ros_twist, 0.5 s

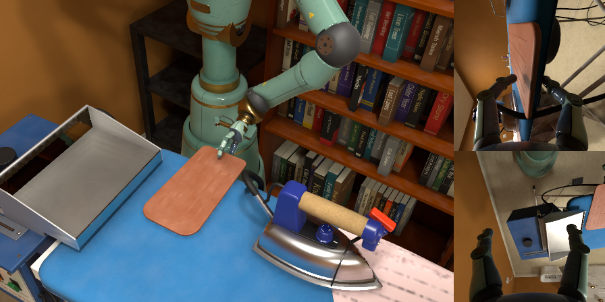R 327 -97 296, 0 0 -100, 0 100 0, 83, tips 0 -50 96, 0 49 97. L 317 244 1, 95 10 -30, -30 -3 -95, 28, tips 0 20 96, 0 -20 97. Camera 899 679 700, -59 -43 -68, -59 81 1

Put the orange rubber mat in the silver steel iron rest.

right_twist: {linear: {x: 0.000, y: 0.000, z: 0.000}, angular: {x: 0.00, y: 0.00, z: 0.00}}
right_gripper: {position: 0.083}
right_thumb: {thumb_x: 0.000, thumb_y: 0.000, thumb_z: 0.000}
right_index: {index_x: 0.000, index_y: 0.000, index_z: 0.000}
left_twist: {linear: {x: 0.000, y: 0.001, z: -0.003}, angular: {x: 0.00, y: 0.00, z: 0.00}}
left_gripper: {position: 0.026}
left_thumb: {thumb_x: 0.000, thumb_y: -0.004, thumb_z: 0.001}
left_index: {index_x: 0.000, index_y: 0.007, index_z: 0.001}
